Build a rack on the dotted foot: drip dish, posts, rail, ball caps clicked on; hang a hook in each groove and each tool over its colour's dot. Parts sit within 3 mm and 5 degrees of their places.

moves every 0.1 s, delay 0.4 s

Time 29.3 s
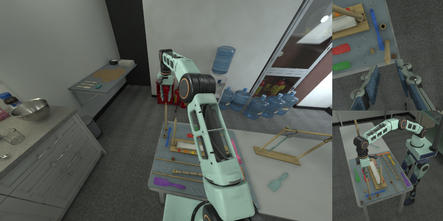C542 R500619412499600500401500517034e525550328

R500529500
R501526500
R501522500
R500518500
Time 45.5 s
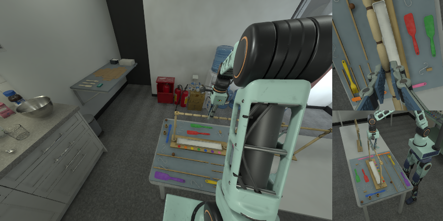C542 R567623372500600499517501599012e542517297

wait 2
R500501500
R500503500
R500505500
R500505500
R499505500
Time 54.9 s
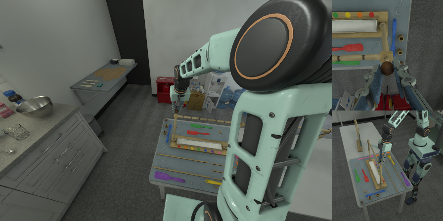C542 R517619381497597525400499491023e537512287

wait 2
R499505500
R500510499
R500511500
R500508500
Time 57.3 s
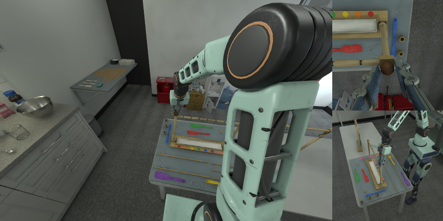C542 R517626381497597526400499492030e536514290

R500488499490500499500
R500492501484500498500
R499496502484500499500
R499498501488500499500
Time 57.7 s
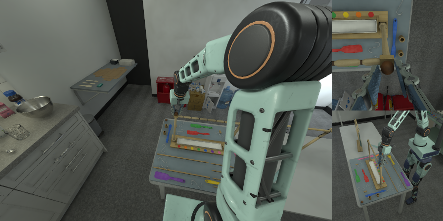C542 R517625381497597524400499491030e536514290

R500498500493500499500
hold
hold
R500500500500500500470
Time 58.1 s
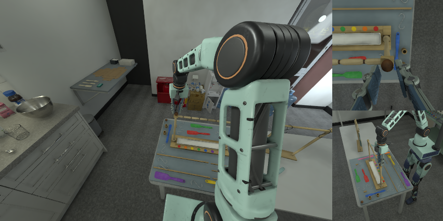C542 R517621381499600504400499491030e536518298

hold
R500500500
hold
hold
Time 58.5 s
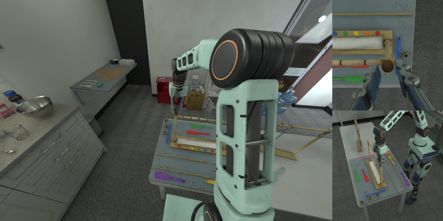C542 R517621381500600499400500491030e536520302

hold
hold
R500502500
R500506500
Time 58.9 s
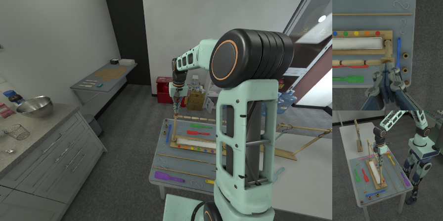C542 R517621381500600499400500491000e536520302

R500508500
R500508500
R500511499
R500513499
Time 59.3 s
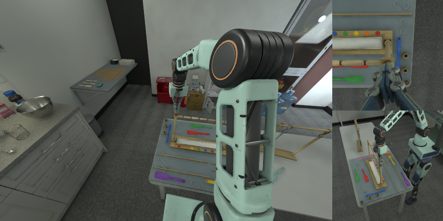C542 R517621381500600499400500491000e536520302

R500514499
hold
hold
R500496501
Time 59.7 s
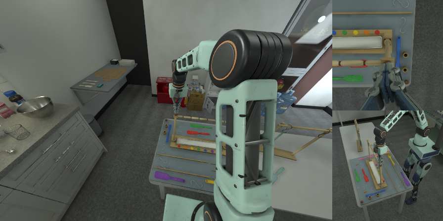C542 R516622382499600501400500491000e536520303

R498479506499501500532
R491472523502502500500
R485478537503503500500
R481495548503504499500
R481509550504505499500
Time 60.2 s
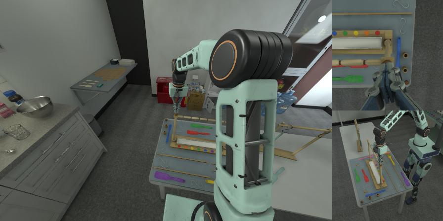C542 R516620382500600500400500492000e536520302

R485528540505505500500
R490545529506504500500
R493554521506504500500
R493557517505504500500
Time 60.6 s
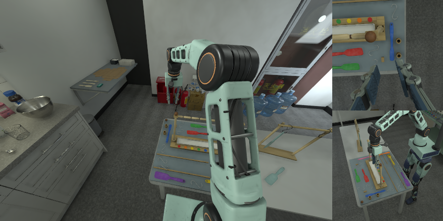C542 R510614398500600504400500497038e532527310

R494558516505504500500
R495558516505504500500
R494557516505504500500
R495558516505504500500
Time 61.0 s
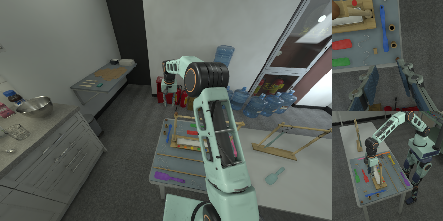C542 R505633410501599510400501503038e528539321

R495558516505504500500
R494557515505503500500
R494555515505503500500
R495551514505503500500
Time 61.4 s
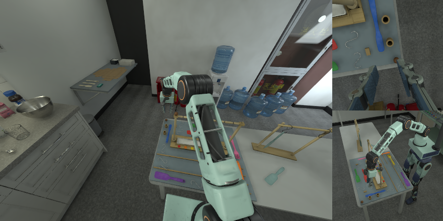C542 R502658418502599516400500510038e523551329

R496540511504503500500
R498527508503502500500
R499514504
hold
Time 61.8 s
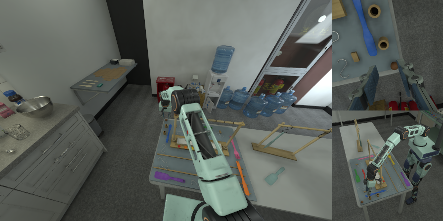C542 R500682424503597522401500515038e519568335

hold
hold
B501500500
B509500500
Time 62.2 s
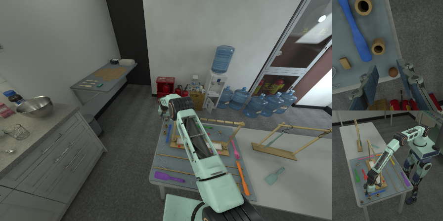C542 R499692427504597525402499518038e516579337

B521500500
B528500500
B523500500
hold
hold
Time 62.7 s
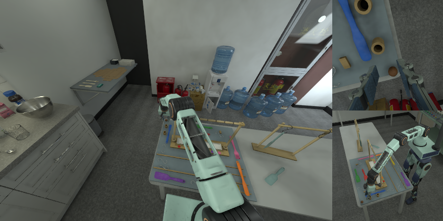C542 R499692427504597525402499517038e517579338

hold
hold
hold
hold
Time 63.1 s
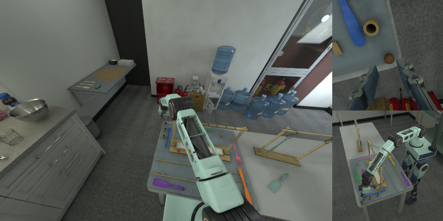C542 R499692427504597525402499517038e516579337

R499511503
R498522506
R499527506
R500522507
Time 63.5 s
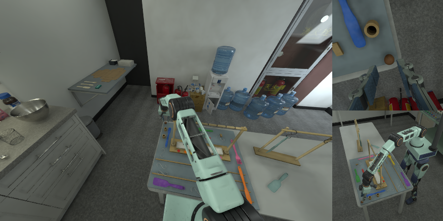C542 R499692427504597525402499517038e516579337

R501519505
R501515504
R500508502
hold
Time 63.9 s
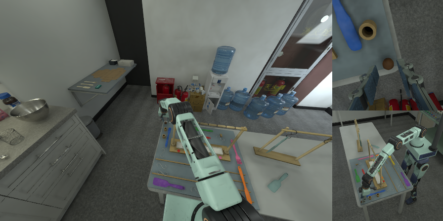C542 R499699429504597525402500517038e516588338

hold
R500500500500500500462
hold
hold
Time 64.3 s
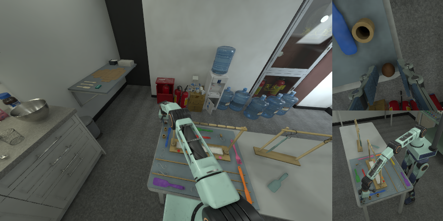C542 R499706431504597525402499517038e517596339

hold
hold
hold
hold
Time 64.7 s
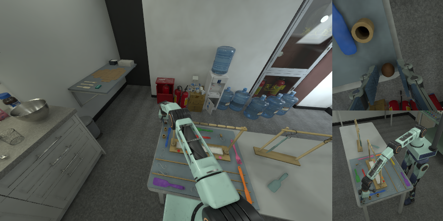C542 R499706431504597525402499517033e516596339

hold
R501487500
R503474499
R511464493
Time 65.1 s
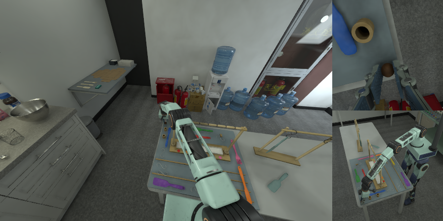C542 R499706431504597525402499517022e517596339

R521462486499502500500
R529457482
R532455479499502500500
R533455478499503500500
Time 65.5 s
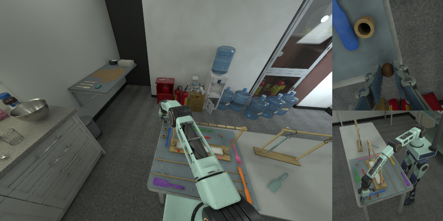C542 R500698430504597525402499517022e518584338

R534455478499503499500
R533455478499503499500
R533455478499503500500
R534454479499503500500
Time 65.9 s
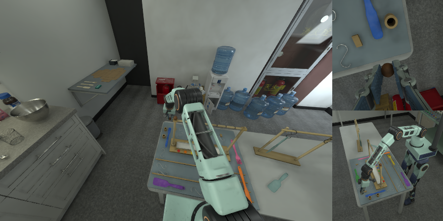C542 R511682423504597526402499520022e523564335

R534454479498503500500
R533454479498503500500
R533455478499503500500
R533455478
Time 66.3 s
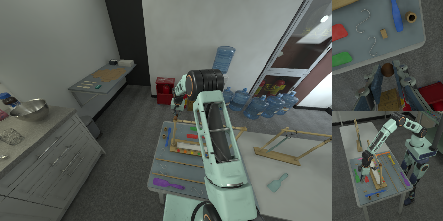C542 R525662413505596526403499524022e530543325

R534455478499503500500
R536458477499503500500
R539463475499503499500
R543472472499503500500
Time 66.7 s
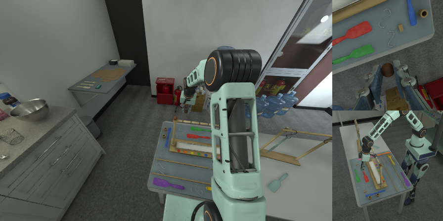C542 R540642404506597525404499528022e538528312

R547481470499503500500
R550491469500503500500
R550498468500503500500
R550501467
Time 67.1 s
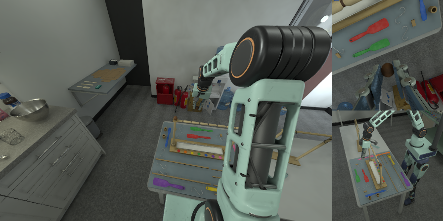C542 R556624393507597525405499532022e544518298

R551501467499502499500
R550501467499503499500
R549502467500503500500
R548502468500503500500
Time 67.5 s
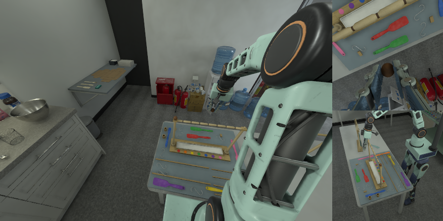C542 R577619380508597525407498536022e550513287

R546502470500503499500
R536501477
R524500484499501499500
R512500493499501500500
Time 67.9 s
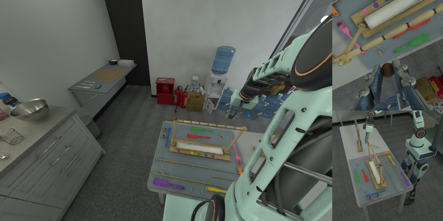C542 R599619365509597524408499539022e555511281

hold
R499501500
hold
hold
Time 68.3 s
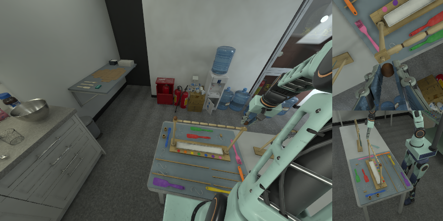C542 R615620355510597524409499542022e559511278

hold
hold
R500505500
R500510500
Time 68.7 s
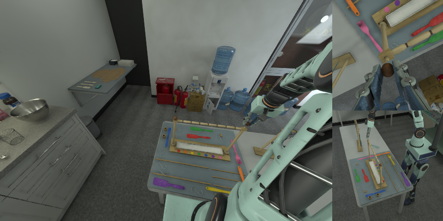C542 R616620354510597523409499542022e559511279

R500511500
R500508500
R499507500
R499508499
R500511499
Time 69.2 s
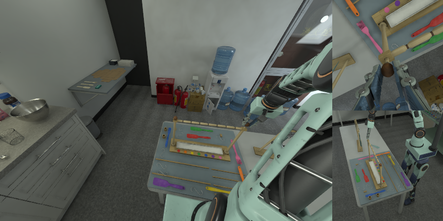C542 R616622354510597523409499542022e560512279

R500513499
hold
hold
R500502500
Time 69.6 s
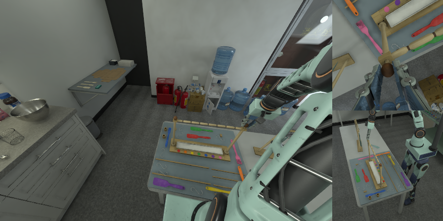C542 R616624355510597524409499542022e561512280

hold
R500502500500500500510
R500502500500500500508
R500501500
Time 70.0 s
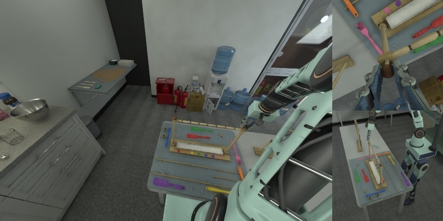C542 R615627354510597524409499542022e561513281

hold
R500499500499500500500
R500493499497500501500
R500487499495500502500
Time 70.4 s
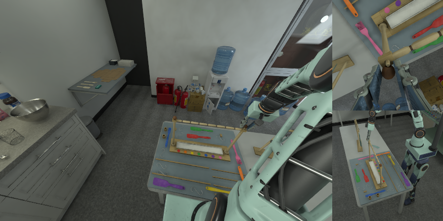C542 R616627354510597524409499542030e561513281

R500488501490500505500
R501492503486500507500
R502496504487500506500
R501497502490500504500
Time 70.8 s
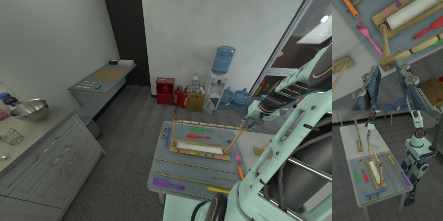C542 R615626354509597522409499542030e561513281

R500498500495500502500
hold
hold
R500500500500500500470
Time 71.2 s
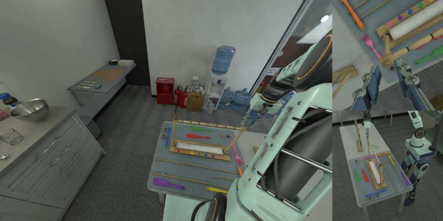C542 R616622355501600505409499542030e565517289

hold
hold
hold
hold
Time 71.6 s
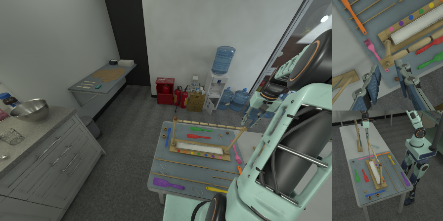C542 R616621355499600500409499542030e566519292

hold
R500501500
R500503500
R500506500
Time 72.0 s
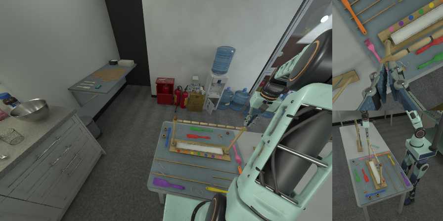C542 R616621355499600500409499542000e566519292

R500508500
R500508500
R500507500
R500506500
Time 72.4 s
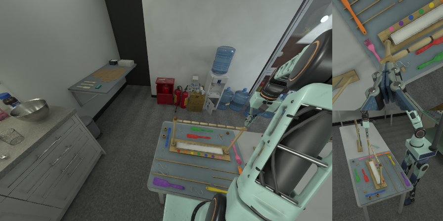C542 R616622355499600500409499542000e566519292

hold
hold
R500506500
R500509499
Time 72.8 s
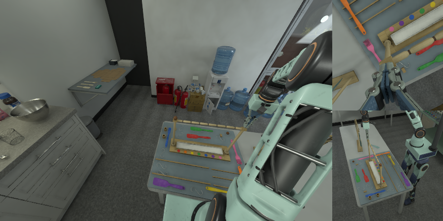C542 R616625355499600500409499542000e567520293

hold
hold
R500509500
hold
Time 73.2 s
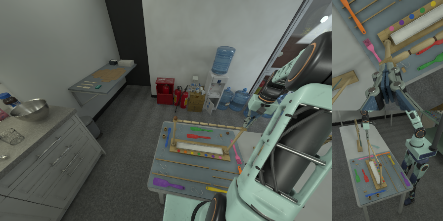C542 R616625356499600501409499542000e567520293

R499510500
R499512499
R499515499
R499516499
hold
R499516499
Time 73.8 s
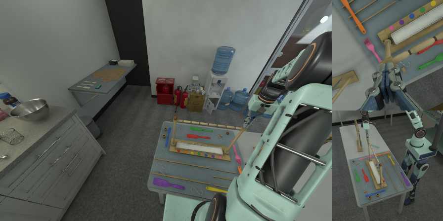C542 R616625356500600501409499542000e567520293

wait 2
R499519499
R499522499
hold
R498523498
hold
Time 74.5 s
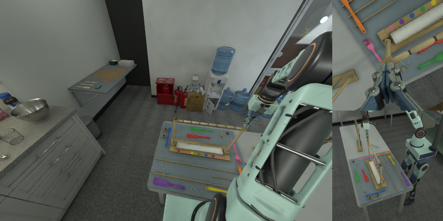C542 R617625356500600501409500542000e567520294

hold
hold
R499525498
R499528498
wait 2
R498503499498500502500
R499481502
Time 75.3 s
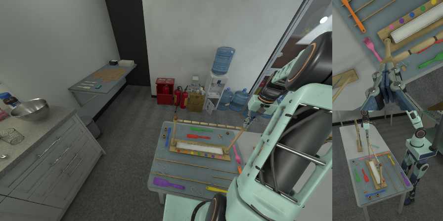C542 R617626357501600502409500542000e568520294

R503472515500499500500
R503478527502498499538
R505494545503497500500
R508505556503496500500
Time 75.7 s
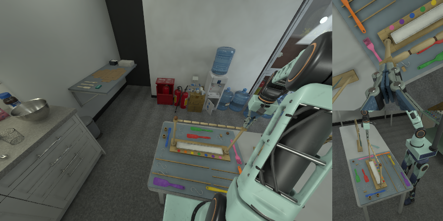C542 R616625355500600501409499542000e567519293

R510517556504495499500
R512528550506495498500
R515541537506495498500
R515551523506496498500
